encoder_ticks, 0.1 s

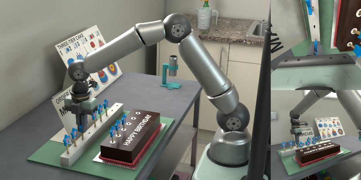R joints -12 28 11 92 -6 60 -65, 550 185 969, 0 0 -100, -100 0 0, 7. Torso joints 473. Camera -115 1374 1688, 33 -86 -39, -93 -36 0
1914,2372,2175,3095,1978,2733,1306,7,473

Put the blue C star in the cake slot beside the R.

1915,2367,2176,3090,1979,2742,1305,8,473
